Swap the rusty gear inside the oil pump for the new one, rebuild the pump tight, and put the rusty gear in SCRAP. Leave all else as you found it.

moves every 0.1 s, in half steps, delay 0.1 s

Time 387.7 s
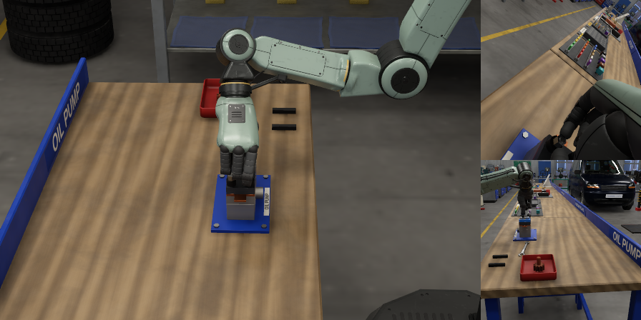C534 R497735583500600500499500400005t522540629i524575631m508552590r486548579e577692616

R498498472t500499500
R528498475
R545500493
R538502515
R520502527t506504498
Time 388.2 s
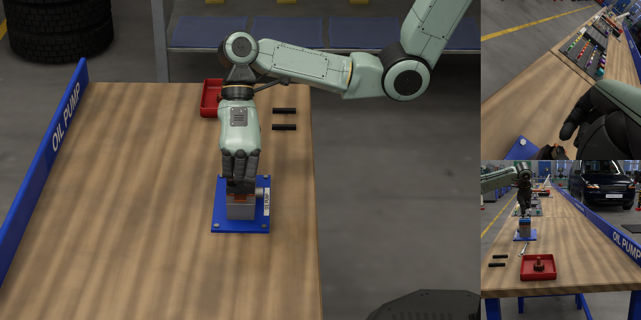C534 R502735581500600500499500400007t521537630i524574631m508552590r486548579e581694616

R492500524
R476502512t500501500
R466502503
R461500499
R479500485
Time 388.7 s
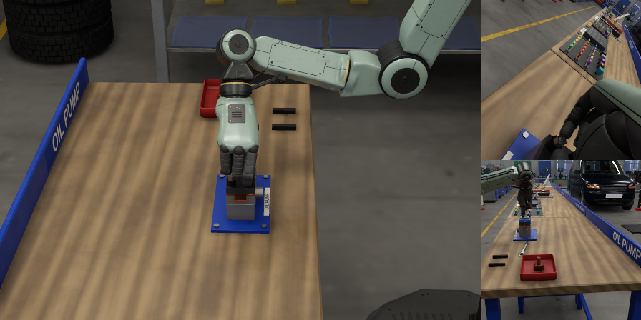C534 R497735583500600500499500400005t522539629i524575631m508552590r486548579e577692616

R498498472
R528500475
R545500493
R538502515
R520502527t506504498
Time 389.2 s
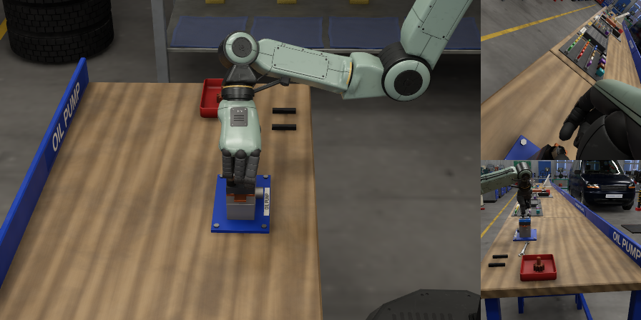C534 R502735581500600500499500400007t521537630i524574631m508552590r486548579e581694616

R491500523
R475502511t501501500
R466500503
R464500499t499500500
R479500485i500497499
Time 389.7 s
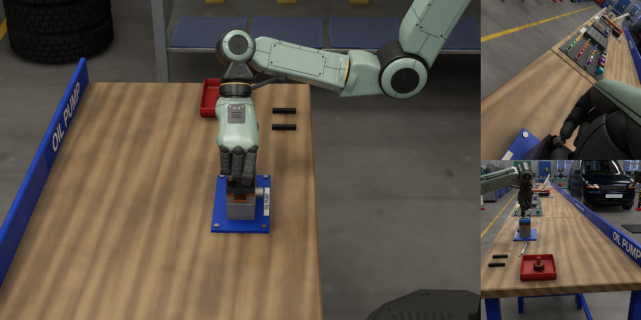C534 R496736583500600500499500400005t523539629i524575631m508552590r486548579e577692616

R498498472
R528500475i500499500
R545500493i500501500
R538502515i500501500
R525502528t507504499
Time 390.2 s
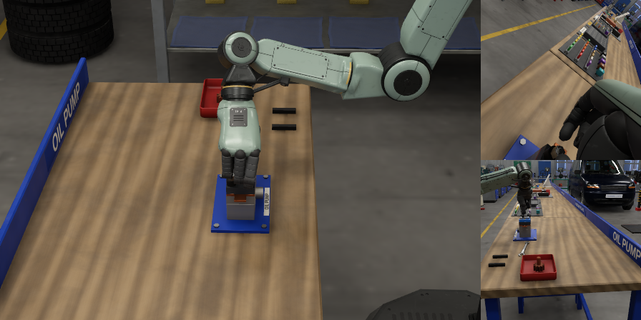C534 R501735581500600500499500400007t520537629i524574630m508552590r486548579e581694616

R506500519
Rt501501500
R499502502
Rt499499500
hold
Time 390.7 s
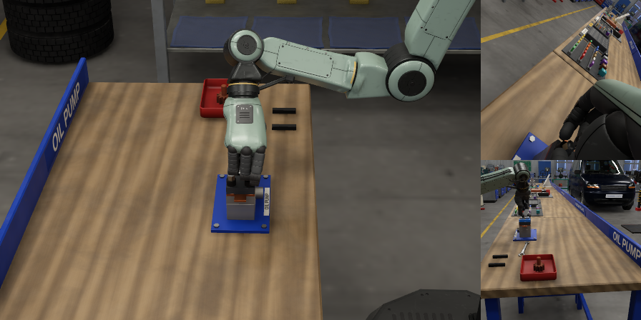C534 R502736584500600500499500400005t523540629i524574630m508552590r486548579e582694617

hold
R500498500
R500498500
hold
hold
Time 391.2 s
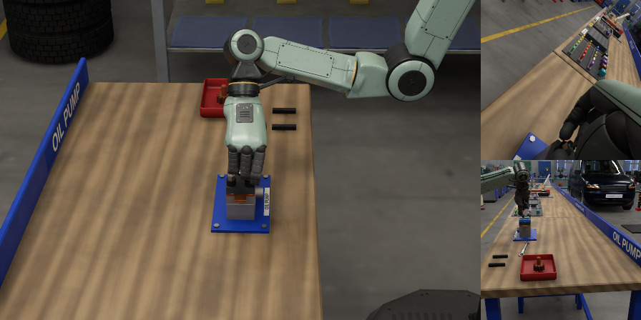C534 R502735584500600500499500400005t522539629i524574630m508552590r486548579e582694617

R488500503
R475500504
R467500501i500499500
R462500497
R477500484i500496499
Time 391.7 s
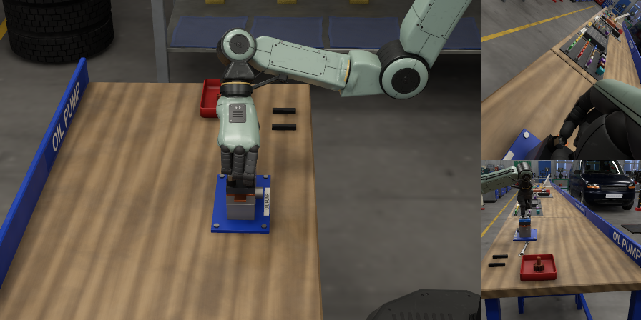C534 R497735583500600500499500400006t522539629i524575631m508552590r486548579e577692616

R498498472
R528498478i500499500
R546500494i500501500
R537502514
R516502526t505504499
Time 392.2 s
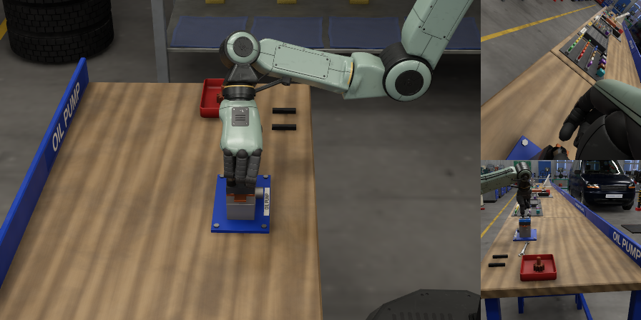C534 R502735581500600500499500400007t521537629i524574631m508552590r486548579e582694616

R491500523t502502499
R476502512t500501500
R468502504
R464500499i500497499
R480500483i500496499
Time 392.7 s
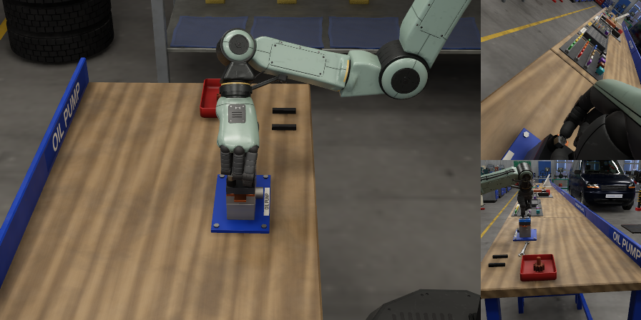C534 R497736583500600500499500400005t522539629i524575631m508552590r486548579e577692617

R498498472
R526500477
R545500493i500501500
R539502514i500501500
R517502527t505505498
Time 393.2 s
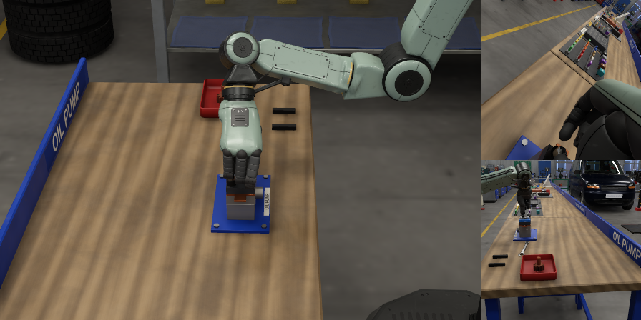C534 R501735581500600500499500400008t520536630i524573630m508552590r486548579e580693615

R491500523t502502499
R475500511
R466500503
R464500499
R480500483t499499500i500496499
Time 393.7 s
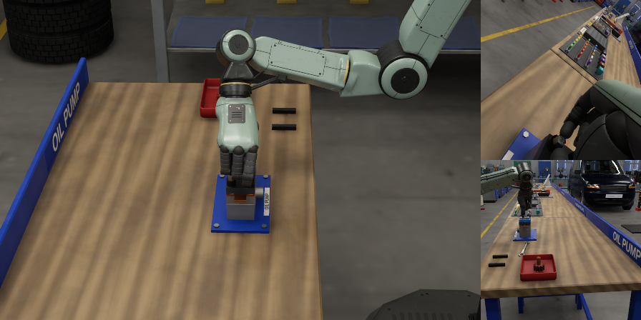C534 R497736583500600500499500400005t523540628i524575631m508552590r486548579e577692616

R498498472
R526500477i500499500
R545500493
R539502514i500501500
R520502527t505504499
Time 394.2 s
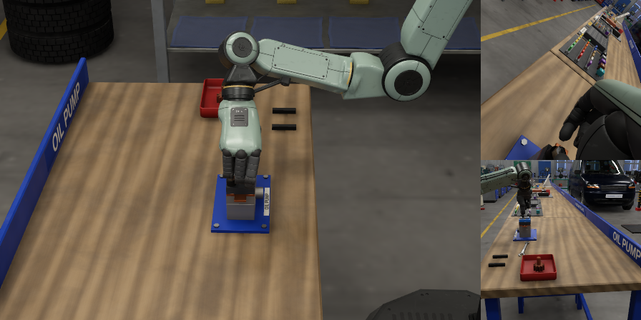C534 R502735581500600500499500400007t521537629i524573630m508552590r486548579e582694616

R491500523
R475502511t501501500
R468502504
R464500499
R479500485i500497499
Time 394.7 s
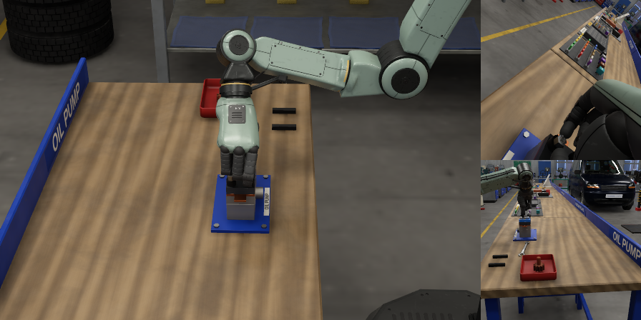C534 R497736583500600500499500400005t523539629i524575631m508552590r486548579e577692616

R498498472
R528498475i500499500
R545500493
R538502515
R520502527
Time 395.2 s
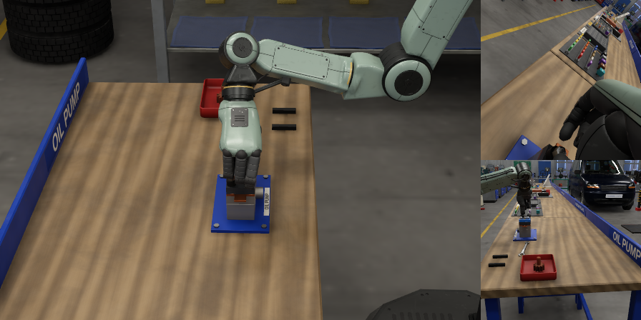C534 R502736581500600500499500400006t522537629i524574630m508552590r486548579e582694616

R491500523
R475502511
R466500503
R458498500
R472500495
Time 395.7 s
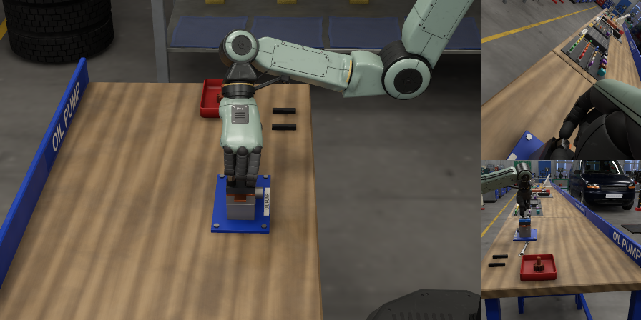C534 R498735583499600500499500400005t523539629i524575631m508552590r486548579e577692616

R497502490500504500500
R516500492500518500500
R520498497500530500500
R513500499500522500500
hold
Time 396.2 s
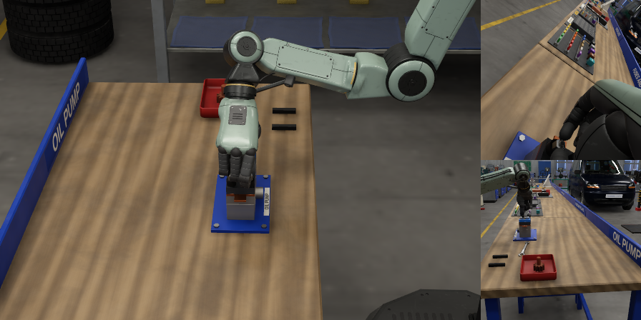C534 R499735582500600500483500401005t523539629i524574631m508552590r486548579e583694616

hold
R497500500
hold
hold
Rt499503500i500496500
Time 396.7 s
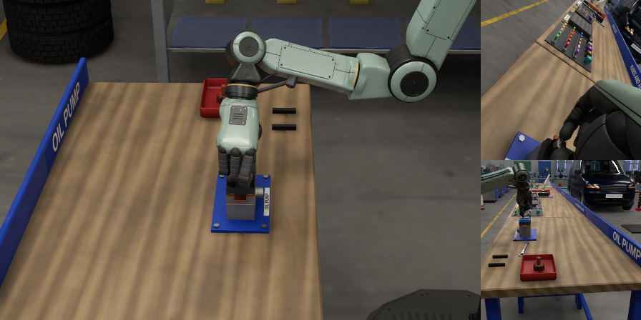C534 R499736582500600500483500401005t523539629i524574631m508552590r486548579e583694616

Rt500505500i501495500
Rt500504500i501495500
Rt500502498i500497498
Rt501509495i502491495m500500497r500500497
Rt502515491i503485491m500499496r500500496
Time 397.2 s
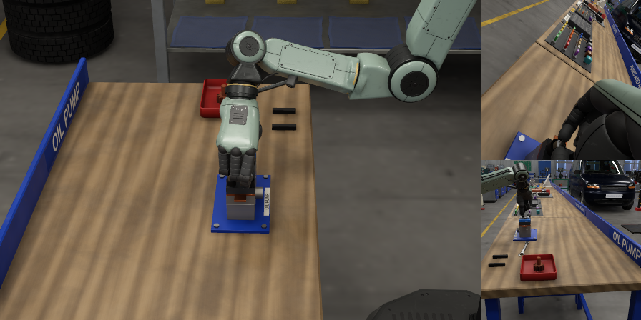C534 R499736582500600500483500401000t522542628i524570630m508552589r486548579e583694616

R500500500500514500500t502517491i503484490
R502500501500536500500t502518491i503483490m500500496r500500497
R503500500500552500500m500500496r500500497
R504500501500556500500i500483490m500500496r500500497
R502500501499558502500m500500496r500501497
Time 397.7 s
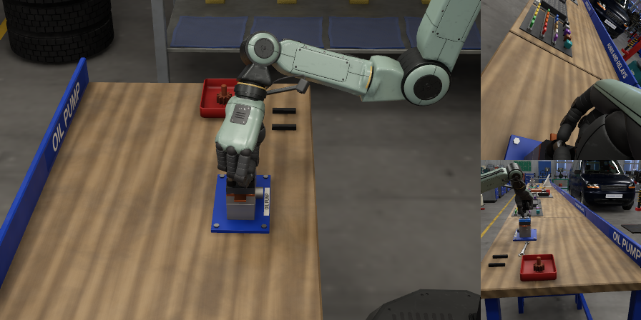C534 R499736582501600500451500413000t520543628i525569631m508552582r486548573e593697616

R499502502502558501500i503482489m500500496r500501497
R500502503502556501500
R502502501500558500500t506518490m500501497r500501497
R500502500500546500500
R500502500
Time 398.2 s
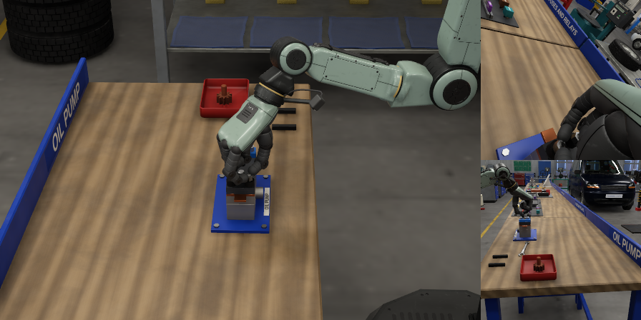C534 R499735583500600500415500448000t518543628i526569631m508552577r486550569e605699616

R500502500502506501500t508519490m500502499r500502499
hold
hold
Rt505510495i501491495m500499500r500499500
R500500500t499500500i500499500
R500498503t500499500i500501500
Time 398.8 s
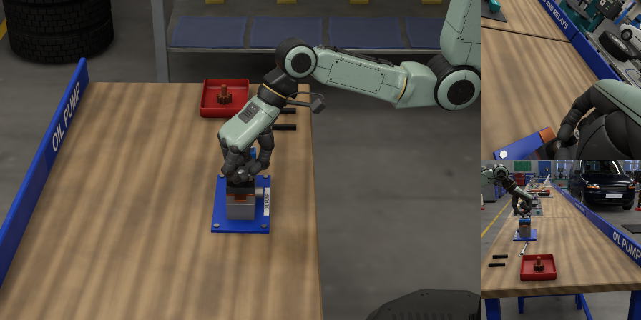C534 R499735583500600500414500450000t518543629i526569631m508553576r486551568e605699616

R501496506
Rt501498500i500501500
Rt500498500i500501500
Rt500495500i499505499m500500501r500500501
Rt502495500i499506499m500499507r500498506
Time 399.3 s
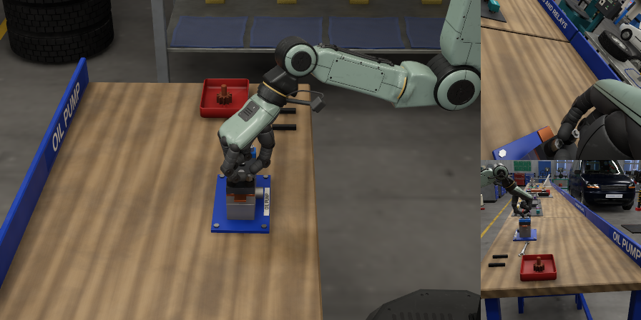C534 R499735584500600500413500450005t518540629i526573631m508553576r486551568e606699616

Rt503496500i498505499m500498508r500497508
R500496500i499501500m500499508r500498508
R500490500t502500500m500501506r500500506
R500480500m500501505
R500470500r500500502
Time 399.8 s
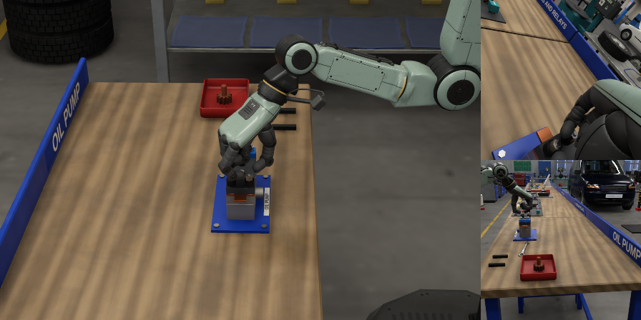C534 R500733584500600500413500450010t522536629i524577631m508552588r486549579e605699616

R504458508500504500500
R514448518498514499500
R523440529498524499500
R532436541500534500500
R533438543501536498500
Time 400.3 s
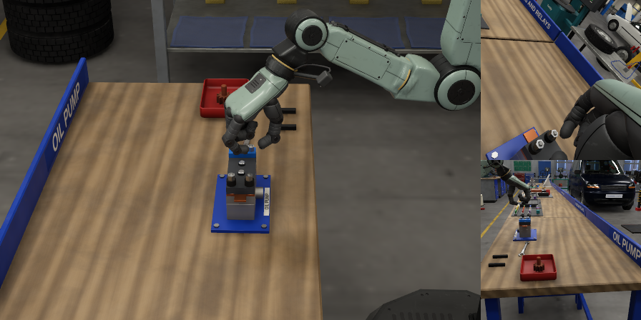C534 R504718590499600499406499466009t522536629i524577631m508552589r487548579e607699616

R531446539501532498500
R524458532501526498500
R515470523501520498500
R509482514501512498500
hold
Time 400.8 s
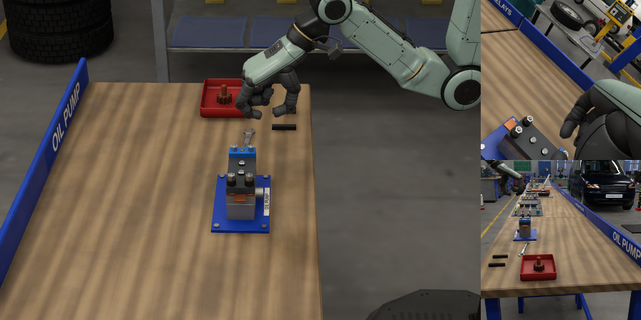C534 R510707598500600499401500487009t522536629i524577631m508552589r487548579e609700616

hold
R500500500
hold
hold
hold
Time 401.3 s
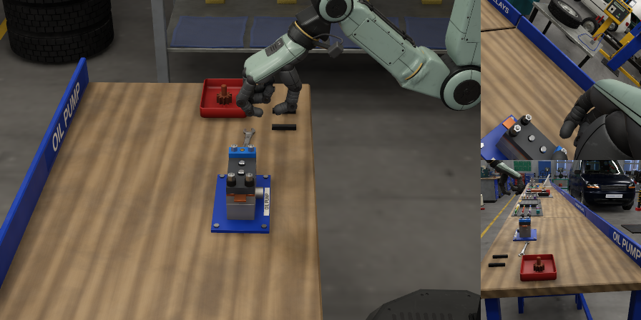C534 R510707598500600500401500487009t522536629i524577631m508552589r487548579e609700616

hold
hold
hold
hold
hold
